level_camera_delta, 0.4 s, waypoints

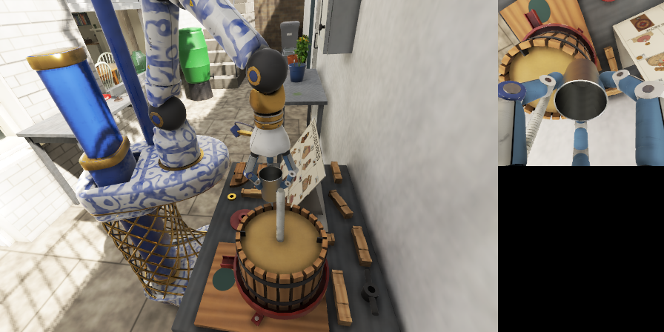R 28 351 425, 1 100 -1, 89 -1 46, 49, tips 0 -32 146, 29 16 146, -28 16 146. Base. Camera 701, -4 58 81, 100 8 0

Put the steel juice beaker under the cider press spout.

R362525445501531501485t500510497i487494496m512493496 B500500500
